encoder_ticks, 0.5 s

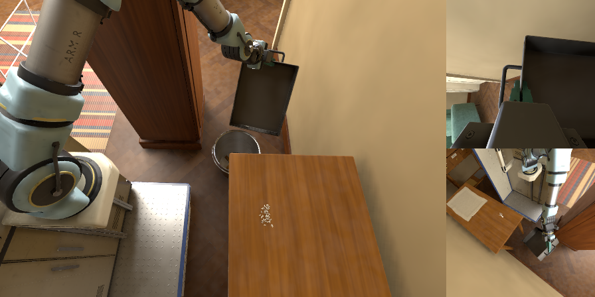R joints 34 46 -15 103 -11 -18 86, 658 -649 825, 49 -58 -65, -71 16 -68, 3. Torso joints 589. Camera 38 -471 1379, 43 -1 -90, 2 -100 2
2435,2571,1878,3221,1928,1845,3021,3,589

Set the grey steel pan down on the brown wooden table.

2558,2457,1971,3147,1823,2216,2911,0,589
